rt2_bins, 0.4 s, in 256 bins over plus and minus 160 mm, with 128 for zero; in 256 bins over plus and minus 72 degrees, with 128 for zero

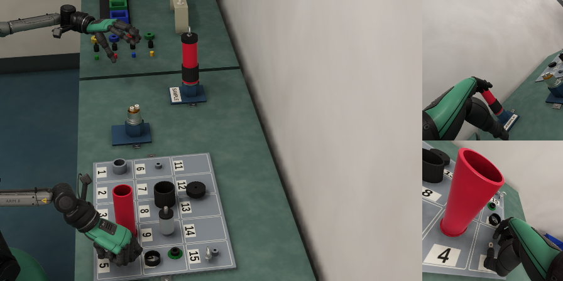R 281 -531 7, -1 0 -100, 80 -61 -1, 11, tips 18 28 107, 18 66 108, 6 43 74, -10 40 66, -21 39 59. L 620 165 154, 39 -60 -70, -39 59 -71, 96, tips 15 12 123, 21 -106 124, 4 -106 125, -12 -107 122, -28 -104 102. Base. Camera -124 -1665 1184, 41 71 -58, 86 -50 0

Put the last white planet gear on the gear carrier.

0 128 128 123 128 128 128 226 128 128 128 128 128 128 128 128 128 128 128 128 128 128 128 128 128 128 128 128 128 0 128 128 128 128 128 128 128 128 128 128 128 128 128 128 128 128 128 128
